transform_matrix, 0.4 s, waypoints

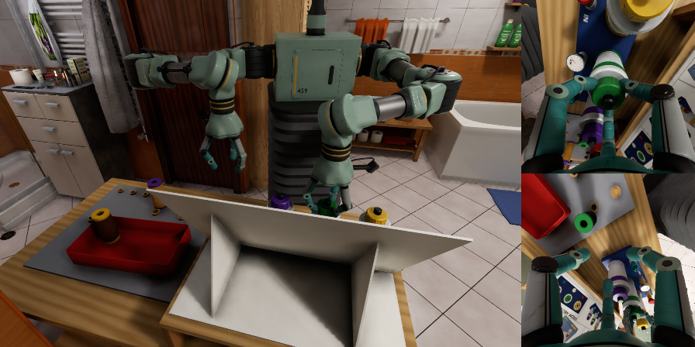R 416 -283 249, 0 0 -100, -26 96 0, 61, tips 0 -38 146, 34 20 147, -34 19 147. L 534 -27 186, -1 1 -100, 86 51 0, 38, tips 0 26 145, 23 -12 145, -25 -14 146. Base. Camera 1042 -192 626, -83 0 -55, 1 100 -2
right matrix: -0.965 -0.264 0.002 0.416 -0.264 0.965 0.002 -0.283 -0.002 0.001 -1.000 0.249; gripper: 0.061; thumb: 0.000 -0.038 0.146; index: 0.034 0.020 0.147; middle: -0.034 0.019 0.147
left matrix: -0.513 0.858 -0.008 0.534 0.858 0.513 0.011 -0.027 0.013 -0.001 -1.000 0.186; gripper: 0.038; thumb: 0.000 0.026 0.145; index: 0.023 -0.012 0.145; middle: -0.025 -0.014 0.146
base: 0.000 0.000 0.000

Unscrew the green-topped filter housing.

right matrix: -0.964 -0.266 -0.005 0.415 -0.266 0.964 0.001 -0.284 0.005 0.002 -1.000 0.249; gripper: 0.062; index: 0.033 0.019 0.147
left matrix: -0.998 -0.060 -0.008 0.532 -0.060 0.998 0.001 -0.033 0.007 0.002 -1.000 0.188; gripper: 0.023; thumb: 0.000 0.011 0.139; index: 0.003 -0.003 0.135; middle: -0.007 -0.002 0.136
